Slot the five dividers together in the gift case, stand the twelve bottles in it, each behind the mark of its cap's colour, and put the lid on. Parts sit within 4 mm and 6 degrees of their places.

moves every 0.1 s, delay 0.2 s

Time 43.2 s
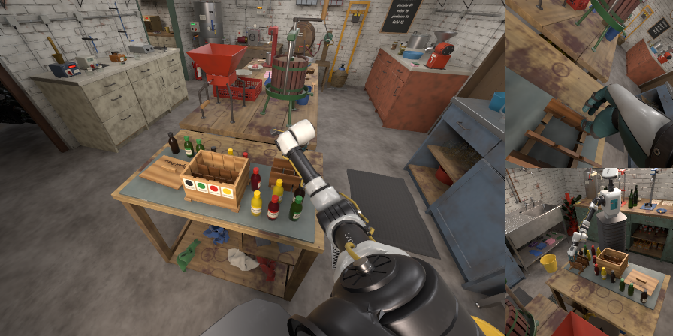C542 R550634415500600500527500596014t514533624i523562625m506562625r490540566l479539559e560608315 E465540

R499509498t500504500i500495500m500496500
R499504498t500504500i500494500m500496500
Ri500494500m500496500
Rm500496500
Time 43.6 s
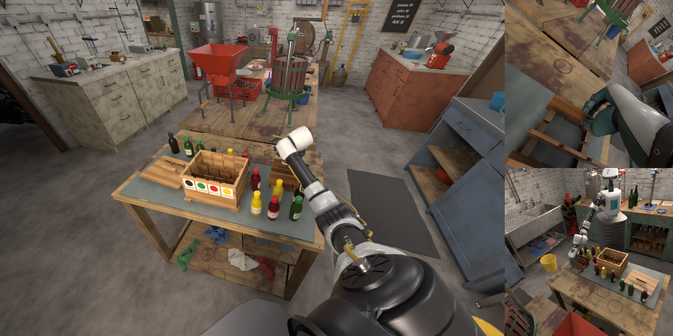C542 R549640414500600500527500596005t515537624i523556626m506557625r490540566l479539559e559610313 E465540

Rt500499500i500500499m500495500
Rt500503499i499496499m500500499
Rt501509497i499495498m500499499r500500499l500501499
R500498499t501514496i499493498m500498498r500500497l501500497
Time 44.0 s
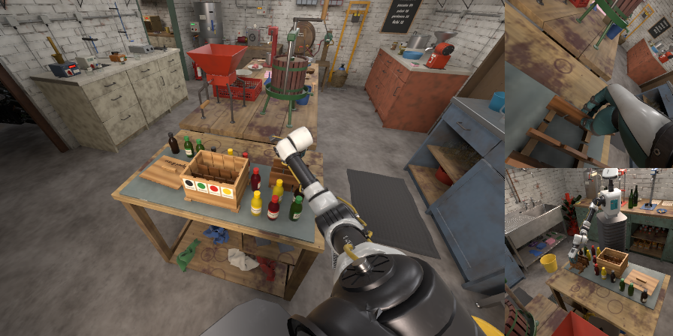C542 R549640414500600500527500596003t515536625i524554626m506553626r490540566l479539559e559610313 E465540

R500494499i499493497m499496498l501500497
R500487499r500500497l501500497
R499476498i498492497r500500497l500500497
R498464498m500496498
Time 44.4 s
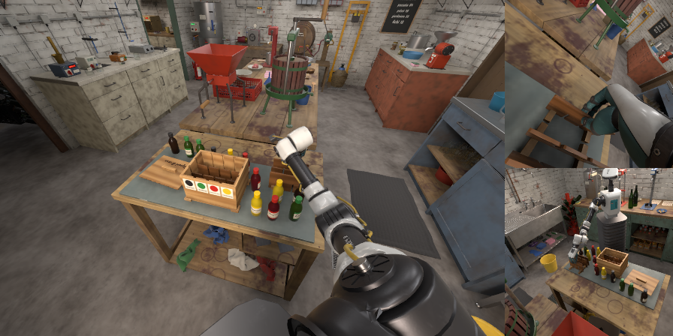C542 R549640414500600500527500596001t515538624i525553626m506554625r490540563l479539557e559610313 E465540

R494453497501498500500r500500497l500500498
R487447496500495500500r500500497l500501498
R480450495500491500500
R475456494501486499500t502512496r499501498l500501498
